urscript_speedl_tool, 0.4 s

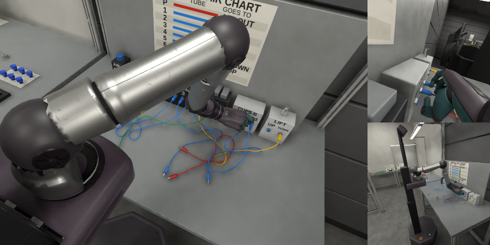R 280 641 560, 49 83 26, 83 -37 -41, 14, tips 17 27 106, 17 68 107, 7 44 70, -10 40 61, -22 39 55. Base. Camera 1584, 5 76 65, 100 -7 0

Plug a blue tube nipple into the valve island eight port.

speedl(in_tool([-0.045, -0.005, -0.069, -0.20, -0.24, 0.60]), a=5)
rq_move(219)
set_thumb([0.000, 0.000, 0.000])
set_index([0.000, -0.003, 0.000])
set_middle([-0.001, 0.000, 0.003])
set_ring([0.000, 0.001, 0.007])
set_little([0.000, 0.000, 0.003])
set_base([0.000, 0.000, -0.002])
